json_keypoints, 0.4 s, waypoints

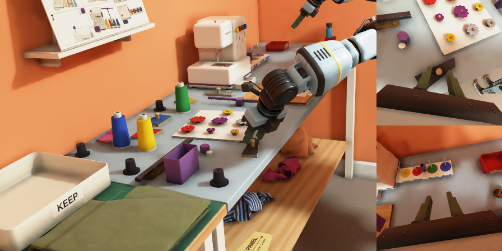R 560 -327 178, 65 0 -76, 0 -100 0, 36. L 479 702 40, 46 -34 -82, -59 -81 0, 36. Base. Camera 121 1890 551, 40 -85 -35, -92 -39 -10
{"right": {"points": [482.3, -327.1, 270.0, 559.9, -298.8, 178.4, 559.7, -355.3, 178.2]}, "left": {"points": [423.8, 743.5, 138.1, 462.2, 679.8, 39.8, 495.6, 725.2, 39.6]}, "base": [0.0, 0.0, 0.000]}

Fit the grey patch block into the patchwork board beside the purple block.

{"right": {"points": [482.2, -327.3, 270.0, 559.8, -298.9, 178.5, 559.6, -355.3, 178.2]}, "left": {"points": [427.0, 740.9, 127.1, 465.6, 677.4, 28.8, 499.0, 722.8, 28.7]}}
